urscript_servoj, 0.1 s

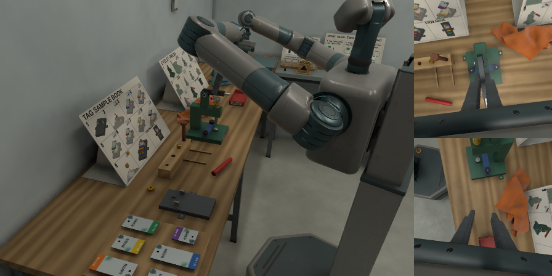R joints 88 46 -65 88 -81 103 -47, 651 -282 229, -1 26 -97, 100 3 0, 40. L joints 115 6 -103 94 -81 83 105, 605 -49 225, 24 9 -96, 35 -94 0, 12. Torso joints 598. Base. Camera -134 1020 751, 51 -70 -51, -80 -60 3
servoj([1.5272, 0.7987, -1.1382, 1.5287, -1.4185, 1.7932, -0.8276]) # right
rq_move(176) # right
servoj([2.0078, 0.1089, -1.8042, 1.6391, -1.4059, 1.4423, 1.8386]) # left
rq_move(232) # left
set_torso([0.598])
set_base([0.000, 0.000, 0.0000])

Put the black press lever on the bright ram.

servoj([1.9937, 0.1085, -1.8139, 1.6473, -1.4217, 1.4302, 1.8490]) # left
rq_move(255) # left
set_base([0.000, 0.000, -0.0004])
